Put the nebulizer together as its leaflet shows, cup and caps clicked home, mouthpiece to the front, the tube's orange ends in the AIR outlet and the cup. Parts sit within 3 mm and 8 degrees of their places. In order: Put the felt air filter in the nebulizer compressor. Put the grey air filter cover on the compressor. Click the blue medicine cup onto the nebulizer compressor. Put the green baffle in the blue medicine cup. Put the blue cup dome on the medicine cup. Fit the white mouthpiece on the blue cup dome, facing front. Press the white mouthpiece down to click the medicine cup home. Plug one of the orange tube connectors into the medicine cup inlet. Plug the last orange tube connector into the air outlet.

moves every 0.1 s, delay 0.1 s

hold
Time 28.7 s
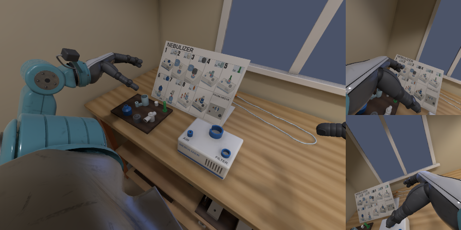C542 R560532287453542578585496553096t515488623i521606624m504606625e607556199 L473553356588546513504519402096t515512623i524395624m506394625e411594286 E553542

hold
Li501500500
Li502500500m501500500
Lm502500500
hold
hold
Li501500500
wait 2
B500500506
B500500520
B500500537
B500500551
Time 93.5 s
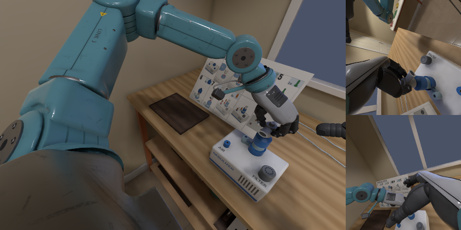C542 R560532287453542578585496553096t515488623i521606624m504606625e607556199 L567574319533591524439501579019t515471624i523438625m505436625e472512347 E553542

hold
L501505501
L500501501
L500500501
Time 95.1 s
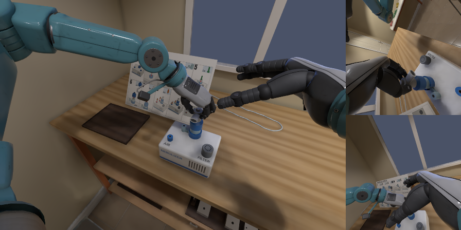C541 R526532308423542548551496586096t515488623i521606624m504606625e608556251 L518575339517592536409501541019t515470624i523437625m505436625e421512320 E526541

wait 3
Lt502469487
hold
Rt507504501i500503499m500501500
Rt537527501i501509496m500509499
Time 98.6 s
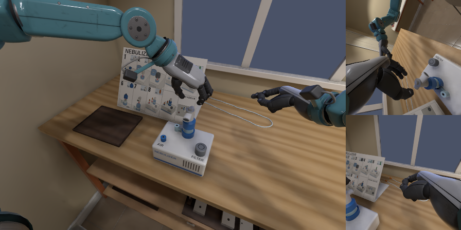C541 R563569333450580533540488591000t533578594i528606624m505540564e618560239 L514560340516592537408501538040t515481624i523426625m506426626e417508315 E524541

R534534523497500487500i500504497 L500483500
R534534523497500486500i500504497 L500492500
R534534522497500486500i501504497 L500498500
R534534522498500486500i501504497
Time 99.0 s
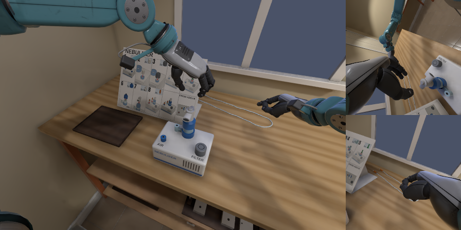C541 R578584342466590528537485592000t533578594i528606624m505540564e617560241 L514554340516592537408501538040t515481624i524426625m506426626e417506314 E524541

R534534522498500487500i501504497
R534534522498500487500i500504497
R533535522498500486500i500504497
R532536523498501486500i500504497
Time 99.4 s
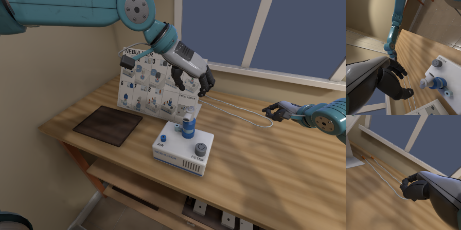C541 R593598351483595524533482593000t533578594i528606624m505540564e614562245 L514554340516592537408501538040t515481624i524426625m506426626e417506314 E524541

R531534522499501487500i501504497
R529532520499501488500i501504497
R524528515499500489500i501504497
R516522511500500492500i501504497
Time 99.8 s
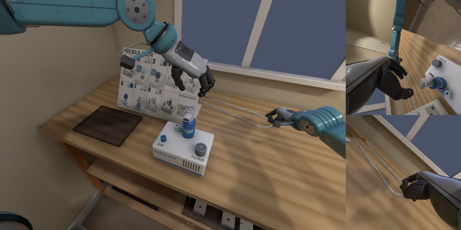C541 R606613359501598522530479593000t533578594i528606624m505540564e606564253 L514554340516592537408501538040t515481624i524426625m506426626e417506314 E524541

R509514507500501495500i500504497
Ri500503497
R501502501
hold
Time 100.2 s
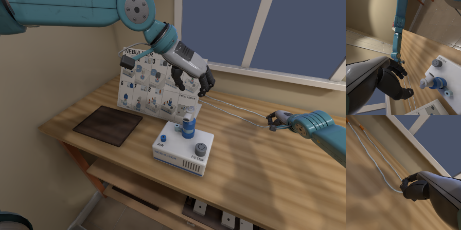C541 R610618362507598521529478593000t533578594i528608623m505540564e602565257 L514554340516592537408501538040t515481624i524426625m506426626e417506314 E524541

hold
hold
R499507500
R499514501
R500516501
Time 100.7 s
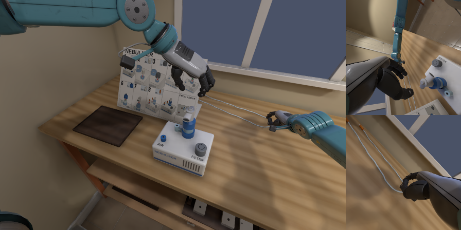C541 R610619362507598521529478593000t533578594i528609621m505540564e601565257 L514554340516592537408501538040t515481624i523426625m506426626e417506314 E524541

R501512500
R501507497
R504504495500500501500
R507501491500500502500
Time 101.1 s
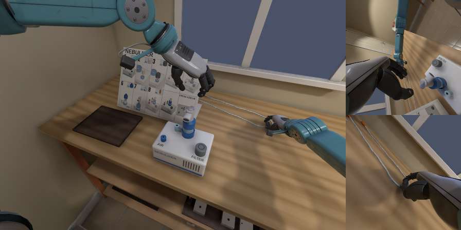C541 R610624361507598521529478593000t533578594i528609621m505540564e600567257 L514554340516592537408501538040t515481624i524426625m506426626e417506314 E524541

R508500487500500503500
R509500484500500504500
R510500481500500504500
R511500475500501505500
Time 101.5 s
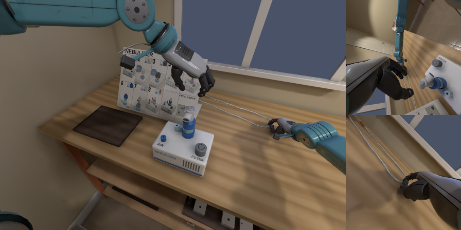C541 R613624357503598521530479593000t533578594i528609621m505540564e605568252 L514554340516592537408501538040t515481624i524426625m506426626e417506314 E524541

R513500468500501506500
R514499463500501507500
R514499460499502507500
R512499459499502507500
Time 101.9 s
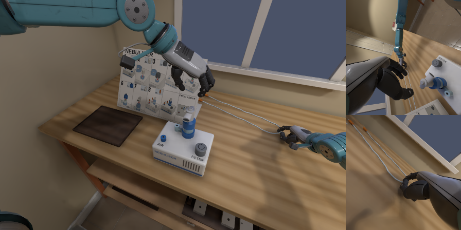C541 R618624344496598522533481592000t533578594i528610621m505540564e614568240 L514554340516592537408501538040t515481624i524426625m506426626e417506314 E524541

R511500459499502507500
R510499460499502507500
R510499459498503507500
R510499459498503506500
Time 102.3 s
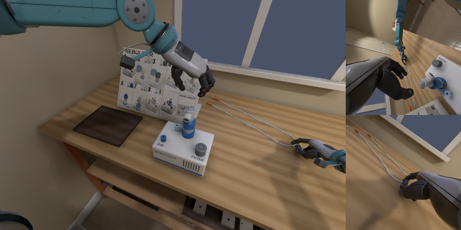C541 R622624327487597521538485591000t533578594i528610621m505540564e622567223 L514554340516592537408501538040t515481624i523426625m506426626e417506314 E524541

R509499458498503506500
R508499459498503506500
R508499459498504505500
R508499459498504505500
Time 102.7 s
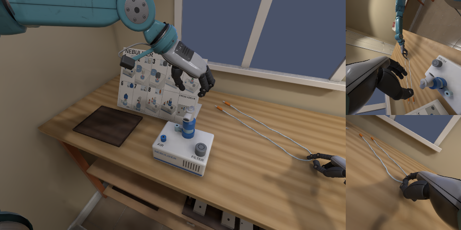C541 R625623310480596520543491590000t533578594i528610621m505540564e627562208 L514554340516592537408501538040t515481624i523426625m506426626e417506314 E524541

R507498459498504505500
R507498459498504505500
R507499458497504505500
R506498458497505505500
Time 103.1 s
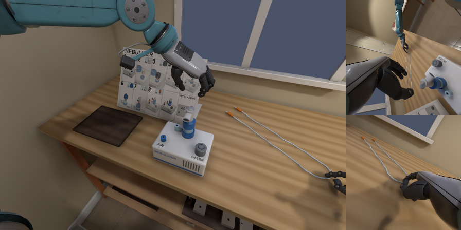C541 R628622293475595519549496587000t533578594i528610621m505540564e628555193 L514554340516592537408501538040t515481624i524426625m506426626e417506314 E524541

R506498458497505505500
R506498458497505504500
R506498459496505504500
R505498459496505504500
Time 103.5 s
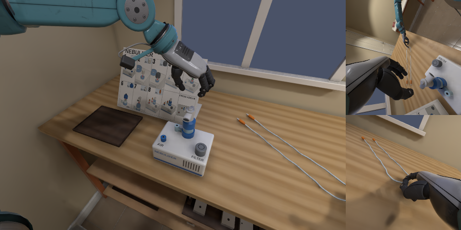C541 R630621275470594517555502584000t533578594i528610621m505540564e626546180 L514554340516592537408501538040t515481624i523426625m506426626e417506314 E524541

R505498460496505504500
R504498464497505504500
R504498471497504503500
R502498481498503502500
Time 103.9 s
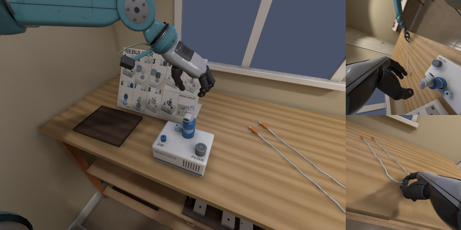C541 R632620258466593515561509579000t533578594i528610621m505540564e623536171 L514554340516592537408501538040t515481624i524426625m506426626e417506314 E524541

R501495490498502501500
R500486497
R500474502
R499463505
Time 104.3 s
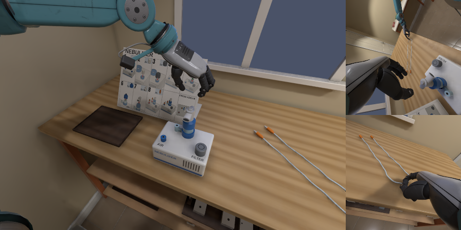C541 R633618253465593514563512577000t533578594i528610621m505540564e621532167 L514554340516592537408501538040t515481624i524426625m506426626e417506314 E524541

R499455506
R499451505
R500453503e492493489
R500462502
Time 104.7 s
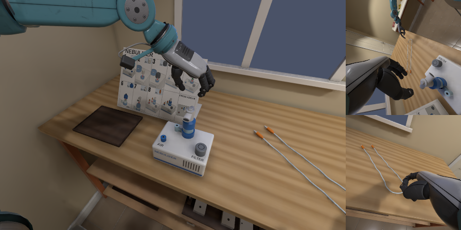C541 R632600255465593514563512577000t533578594i528610621m505540564e618527164 L514554340516592537408501538040t515481624i524426625m506426626e417506314 E524541

R500473501
R500486500
R500494501
hold
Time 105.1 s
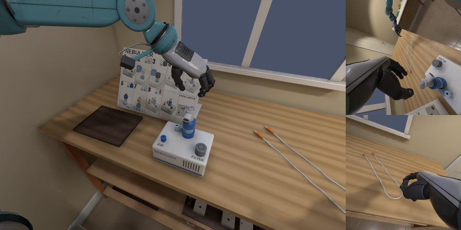C541 R632588255465593514563512577000t533578594i528610621m505540564e616525161 L514554340516592537408501538040t515481624i524426625m506426626e417506314 E524541

hold
R500500500
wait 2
L501504501497500501500t500494500i500505500m500506500
L501509502495500502500
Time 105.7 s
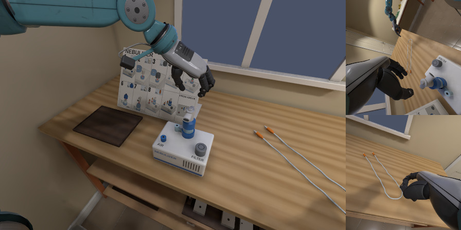C541 R632588256465593514563513577000t533578594i528610621m505540564e616525161 L514554340516592537408501538040t515481624i523426625m506426626e417506314 E524541

L501512503494500503500m500506500
L501513502494500503500t500495500i500505500m500506500
L501512501493500503500t500496500i500505500m500506500
L500511501494500503500t500496500i500505500m500506500
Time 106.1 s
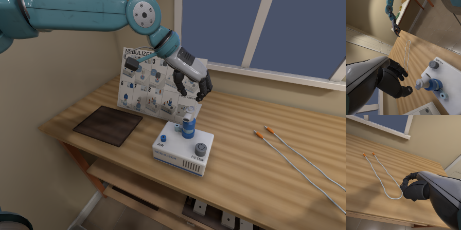C541 R632588256465593514563512577000t533578594i528610621m505540564e616525161 L514559341512595528408500538026t515474624i524432625m506434626e420508317 E524541

L500507501t500495500i500505500m500506500
L500503501499500501500i500505500m500506500
Lt500496500i500505500m500506500
Lt500495500i500505500m500506500
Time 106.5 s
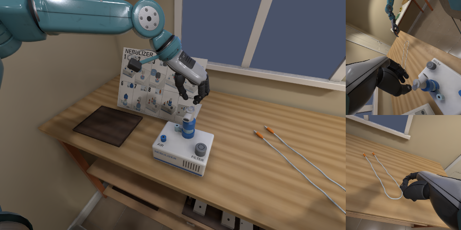C541 R632588256465593514563513577000t533578594i528610621m505540564e616525161 L514562341510597524408500538014t515469625i524439625m506441626e422509318 E524541

Lt500495500i500505500m500506500
Lt500495500i500505500m500506500
Lt500495500i500505500m500504499
L500504500t500495500i500506500
